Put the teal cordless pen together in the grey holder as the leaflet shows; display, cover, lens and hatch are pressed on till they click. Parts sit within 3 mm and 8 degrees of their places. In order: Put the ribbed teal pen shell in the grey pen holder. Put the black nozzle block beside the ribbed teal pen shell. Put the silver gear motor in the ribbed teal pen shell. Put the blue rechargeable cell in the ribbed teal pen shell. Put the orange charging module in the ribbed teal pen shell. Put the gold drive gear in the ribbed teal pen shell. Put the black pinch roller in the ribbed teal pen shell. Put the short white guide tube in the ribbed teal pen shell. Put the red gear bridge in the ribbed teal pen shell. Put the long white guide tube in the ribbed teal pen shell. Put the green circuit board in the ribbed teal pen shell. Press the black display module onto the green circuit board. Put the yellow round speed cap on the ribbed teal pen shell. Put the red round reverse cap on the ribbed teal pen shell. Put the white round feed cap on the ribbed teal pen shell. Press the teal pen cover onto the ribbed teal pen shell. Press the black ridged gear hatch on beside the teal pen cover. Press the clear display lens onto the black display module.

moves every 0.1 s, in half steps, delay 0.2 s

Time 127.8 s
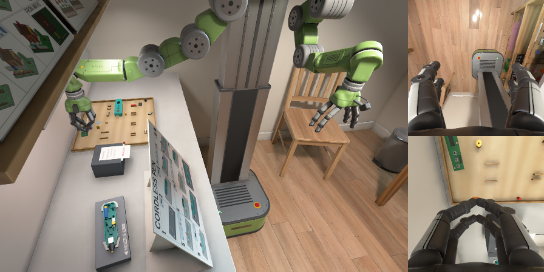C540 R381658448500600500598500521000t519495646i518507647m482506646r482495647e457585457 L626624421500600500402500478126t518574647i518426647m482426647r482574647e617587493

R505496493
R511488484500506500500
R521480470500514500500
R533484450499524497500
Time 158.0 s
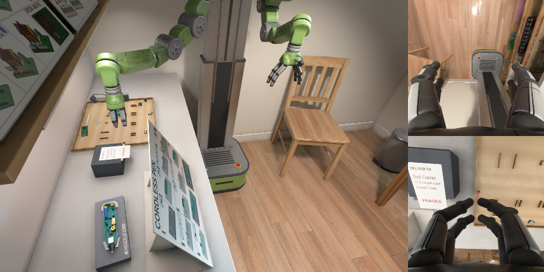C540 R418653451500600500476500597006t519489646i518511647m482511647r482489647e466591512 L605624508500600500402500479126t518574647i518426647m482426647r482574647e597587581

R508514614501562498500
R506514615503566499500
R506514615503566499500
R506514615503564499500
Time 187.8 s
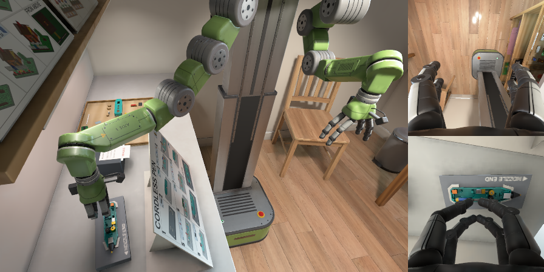C540 R428664351500600500535500406008t519488646i518511646m482506646r482495646e482594404 L629624403500600500402500479126t518574647i518426647m482426647r482574647e621587473

B514500500
hold
hold
hold
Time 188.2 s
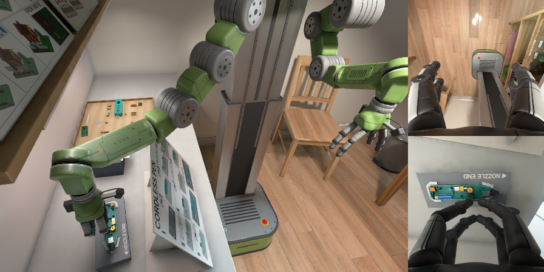C540 R431664338500600500535500406008t519488646i518511646m482506646r482495646e485594393 L632624389500600500402500479126t518574647i518426647m482426647r482574647e623587463

hold
hold
hold
hold
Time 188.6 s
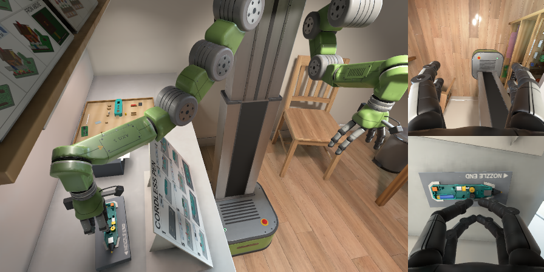C540 R430663339500600499535499406008t519488646i518511646m482506646r482495646e485594393 L631623391500600500402500479126t518574647i518426647m482426647r482574647e623587462

hold
hold
hold
R506518499
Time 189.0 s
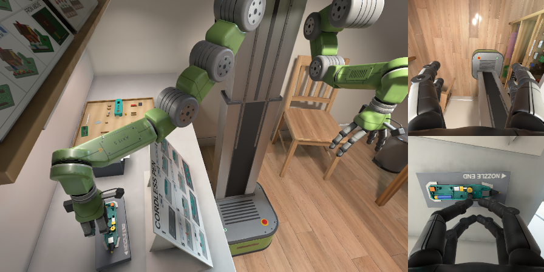C540 R431664338500600500535500406008t519488646i518511646m482506646r482495646e485594393 L632624389500600500402500479126t518574647i518426647m482426647r482574647e623587462

R509538494500498500500
R509540494
R505528496
R503514499
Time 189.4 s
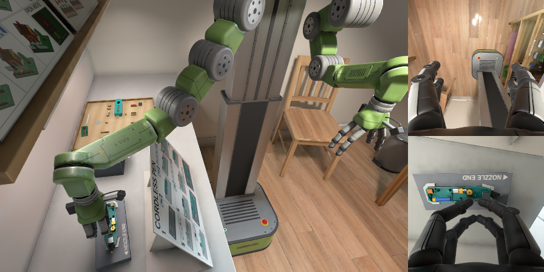C540 R431666338500600500535499406008t519488646i518511646m482506646r482495646e485593392 L632624390500600500402500479126t518574647i518426647m482426647r482574647e623587462

hold
hold
hold
hold
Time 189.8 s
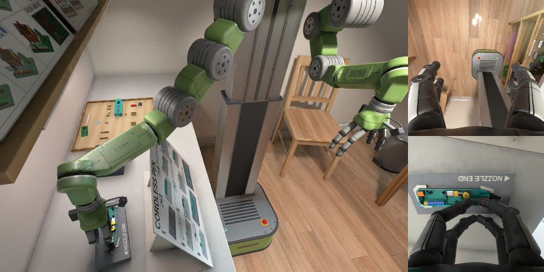C540 R432672337500600500536500407008t519488646i518511646m482506646r482495646e484592391 L632624390500600500402500479126t518574647i518426647m482426647r482574647e623587462

hold
hold
R501500503500502500500
R499502502
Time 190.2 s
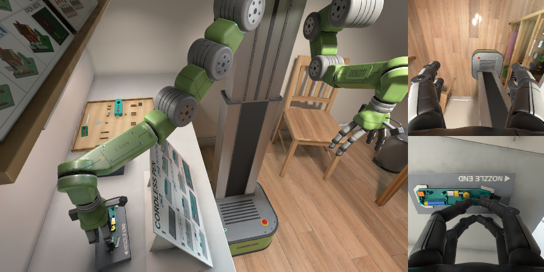C540 R432672337500600499536499407008t519488646i518511646m482506646r482495646e484592391 L632624390500600500402500479126t518574647i518426647m482426647r482574647e623587462

R500504500500502500500
R502504501
R503506502
R502504504
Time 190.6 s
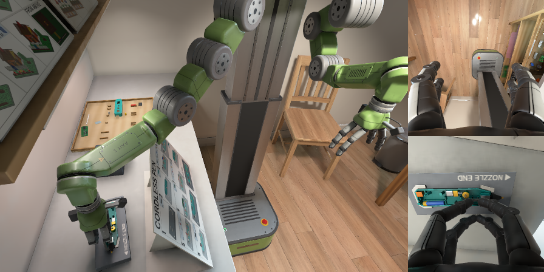C540 R432673336500600500535500406008t519488646i518511646m482506646r482495646e484591391 L632624390500600500402500479126t518574647i518426647m482426647r482574647e623587462

R501502503
R501500503
hold
hold
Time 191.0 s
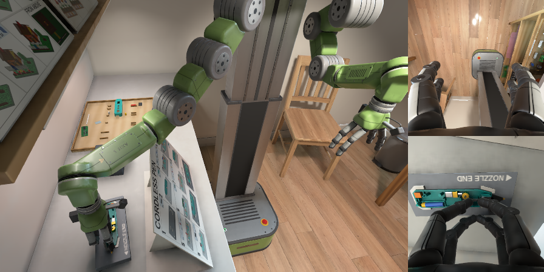C540 R432674337500600500535500406008t519487646i518511645m482506646r482495646e483591390 L632624390500600500402500479126t518574647i518426647m482426647r482574647e623587462

Rm500493497r500507497
Rt500502499i500497499m500498498r500501498
R502496501t500500501i500501500m500505500r500494500
R502492501t500499501i500503501m500507501r500492501
R502486501
R502480504
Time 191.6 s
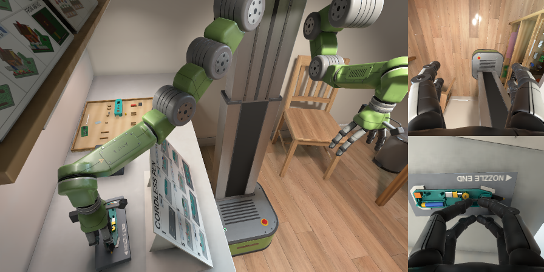C540 R432674337500600500535500406008t519487646i518511645m482507645r482493645e483591390 L632624390500600500402500479126t518574647i518426647m482426647r482574647e623587462

R502480504
hold
hold
hold
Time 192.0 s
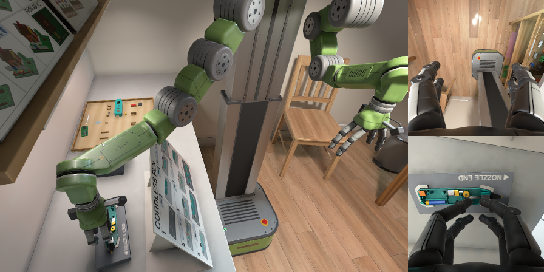C540 R432671336500600499535499406011t519487647i518514646m482513647r482487647e484592391 L632624390500600500402500479126t518574647i518426647m482426647r482574647e623587462

hold
R502476511500498500500t500497500i500503500m500503500r500497500
R502452523500492500500
R501448552500480500500
R502456579500466500500
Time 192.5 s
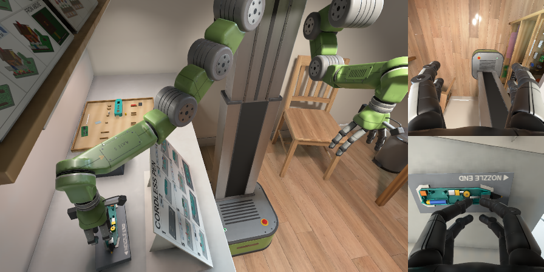C540 R432669337500600500535500406012t519486647i518514646m482514647r482486647e485593392 L631624390500600500402500479126t518574647i518426647m482426647r482574647e623587462

R502464600500456500500
R499468608501452498500
R500474607503452499500
R500476599503456499500
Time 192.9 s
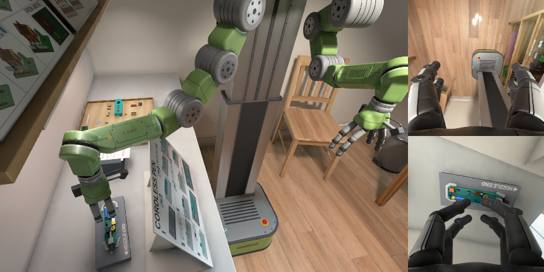C540 R432660351500600499555499416017t519484647i518516646m482516647r482484647e490601403 L632624390500600500402500479126t518574647i518426647m482426647r482574647e623587462

R501480588503460499500
R501482578503464499500
R501484566503470499500
R500486553501478498500
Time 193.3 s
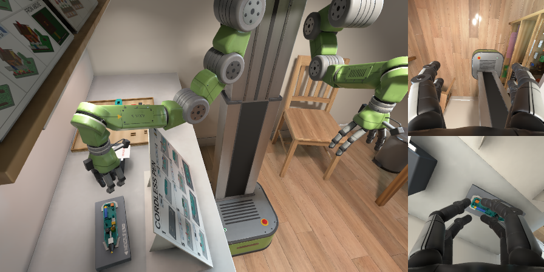C540 R431655370500600499576500435017t519484647i518517646m482516647r482484647e495606414 L632624390500600500402500479126t518574647i518426647m482426647r482574647e623587462

R500492532501488498500
hold
R501500503502498501500
R502498501
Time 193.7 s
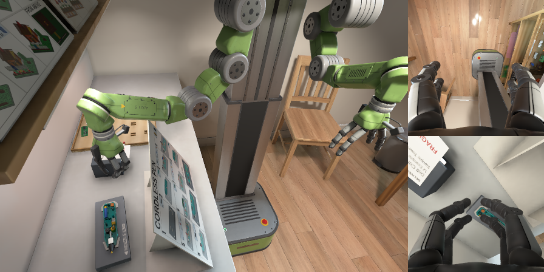C540 R431652382500600499587499452017t519484647i518517646m482516647r482484647e497606419 L632624390500600500402500479126t518574647i518426647m482426647r482574647e623587462

hold
hold
B496500500
B488500500
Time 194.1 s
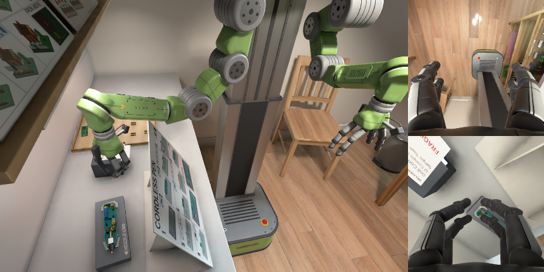C540 R431652382500600500588500452017t519484647i518517646m482516647r482484647e497606419 L631624390500600500402500479126t518574647i518426647m482426647r482574647e623587462

B479500500
B470500500
B462500499
B455501499
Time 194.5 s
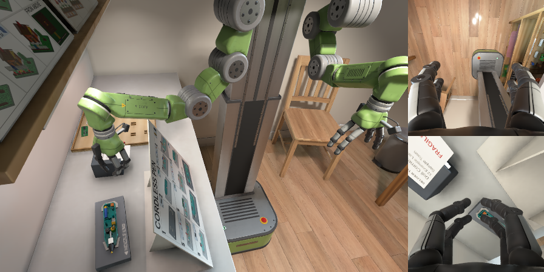C540 R431652386500600501588500452017t519484647i518517646m482516647r482484647e496606424 L631624393500600501402500479126t518574647i518426647m482426647r482574647e622587467

B449501499
B444500500
B439500499
B436500499
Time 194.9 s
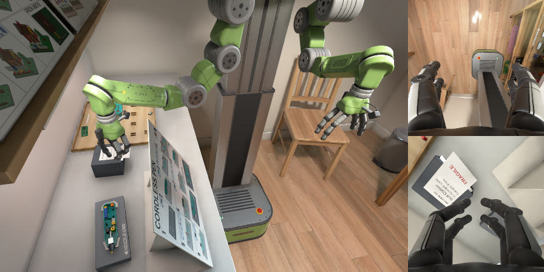C540 R426652405500600500588500452017t519484647i518517646m482516647r482484647e492606442 L627624412500600500402500479126t518574647i518426647m482426647r482574647e618587485

B434501499
B433500500
B433500499
B434500499
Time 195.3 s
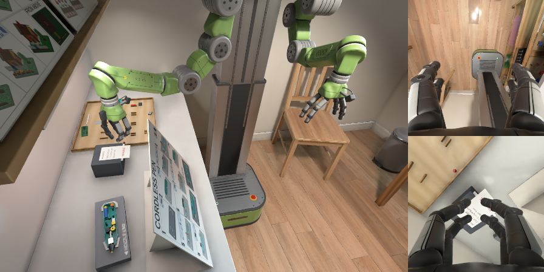C540 R421652432500600500588500452017t519484647i518517646m482516647r482484647e487606468 L621624438500600500402500479126t518574647i518426647m482426647r482574647e613587511

B437501499
B440501499
B445501499
B451500500
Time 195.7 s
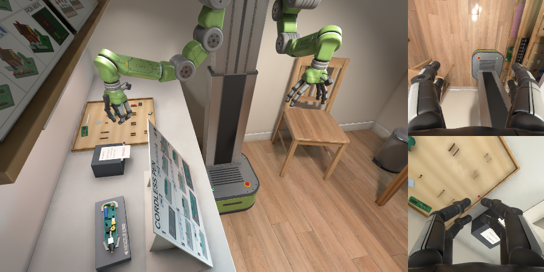C540 R415652460500600500588500452017t519484647i518517646m482516647r482484647e481606495 L615624466500600500402500480126t518574647i518426647m482426647r482574647e607587538

B458500500
B465500499
B474500499
B482500500
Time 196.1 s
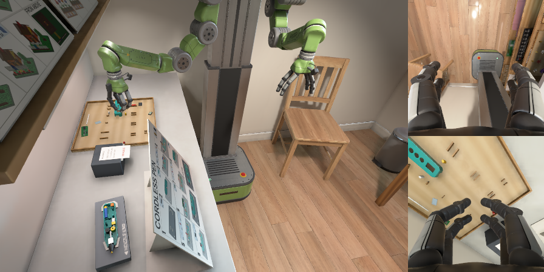C540 R411652479500600500588500452017t519484647i518517646m482516647r482484647e477606516 L611623485500600500402500480126t518574647i518426647m482426647r482574647e603587559

B491500500
hold
hold
hold
